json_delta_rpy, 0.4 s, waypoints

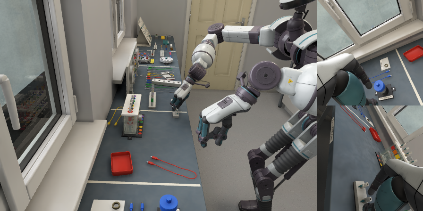R 650 -59 46, 29 -11 -95, 53 85 6, 10, tips 21 36 153, 23 80 155, 8 54 93. L 525 626 308, 0 1 -100, -93 -38 0, 15, tips 22 -34 153, 23 -83 155, 9 -54 93. Base. Camera 643 1279 777, 8 -88 -48, -99 -11 4

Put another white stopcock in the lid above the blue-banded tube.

{"right": {"position": {"x": -0.2, "y": 0.1, "z": -0.7}, "grip": 0.02, "thumb": {"thumb_x": 0.0, "thumb_y": 4.0, "thumb_z": 1.0}, "index": {"index_x": 1.2, "index_y": -8.5, "index_z": 0.1}, "middle": {"middle_x": -0.3, "middle_y": 0.1, "middle_z": -0.4}}, "left": {"position": {"x": -0.1, "y": 0.2, "z": -0.5}, "thumb": {"thumb_x": -0.3, "thumb_y": 0.4, "thumb_z": 0.0}, "index": {"index_x": 0.1, "index_y": -0.2, "index_z": 0.0}, "middle": {"middle_x": 0.0, "middle_y": 0.0, "middle_z": 0.1}}, "base": {"forward": 0.1, "left": 0.0, "turn_left": 0.0}}
